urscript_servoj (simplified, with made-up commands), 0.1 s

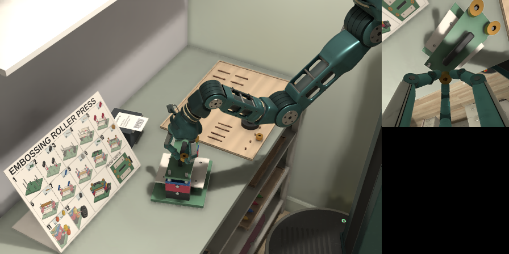R joints -27 39 85 -13 -84 -162, 582 234 176, 3 2 -100, -99 -11 -3, 20, tips 0 -18 152, 16 9 152, -16 9 152. Torso joints 695. Base. Camera 451 1415 1303, 7 -76 -65, -99 -10 1
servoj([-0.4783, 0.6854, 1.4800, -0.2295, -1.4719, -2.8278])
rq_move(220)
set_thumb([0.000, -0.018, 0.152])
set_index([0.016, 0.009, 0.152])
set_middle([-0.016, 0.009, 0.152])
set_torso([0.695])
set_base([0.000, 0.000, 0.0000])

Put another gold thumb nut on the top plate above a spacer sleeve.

servoj([-0.5200, 0.6919, 1.4201, -0.2118, -1.4426, -2.8568])
rq_move(246)
set_thumb([0.000, -0.011, 0.149])
set_index([0.007, 0.003, 0.148])
set_middle([-0.007, 0.003, 0.148])
set_base([0.000, 0.000, -0.0002])
